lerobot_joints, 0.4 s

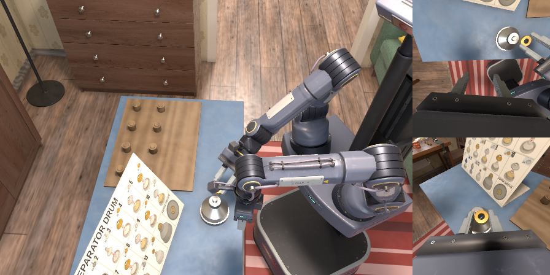R joints -74 44 -67 124 131 24 58, 510 -48 126, 76 27 -59, 34 -94 1, 33. L joints -20 32 1 66 -19 88 167, 522 124 234, 0 0 -100, -58 -82 0, 56. Torso joints 439. Base. Camera 816 534 1213, -25 -57 -78, -91 41 0
{"right_j1.pos": -74.1, "right_j2.pos": 44.3, "right_j3.pos": -67.0, "right_j4.pos": 124.0, "right_j5.pos": 131.2, "right_j6.pos": 24.3, "right_j7.pos": 58.3, "right_grip.pos": 30, "left_j1.pos": -19.9, "left_j2.pos": 32.3, "left_j3.pos": 0.5, "left_j4.pos": 66.3, "left_j5.pos": -18.8, "left_j6.pos": 88.4, "left_j7.pos": 166.9, "left_grip.pos": 51, "t1.pos": 439.1, "forward.pos": 0.0, "left.pos": 0.0, "turn_left.pos": 0.0}

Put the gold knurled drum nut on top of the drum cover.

{"right_j1.pos": -71.5, "right_j2.pos": 47.8, "right_j3.pos": -63.5, "right_j4.pos": 119.3, "right_j5.pos": 132.4, "right_j6.pos": 23.6, "right_j7.pos": 60.5, "right_grip.pos": 20, "left_j1.pos": -19.9, "left_j2.pos": 32.3, "left_j3.pos": 0.5, "left_j4.pos": 66.4, "left_j5.pos": -18.9, "left_j6.pos": 88.4, "left_j7.pos": 166.9, "left_grip.pos": 51, "t1.pos": 439.1, "forward.pos": 0.0, "left.pos": 0.0, "turn_left.pos": 0.0}
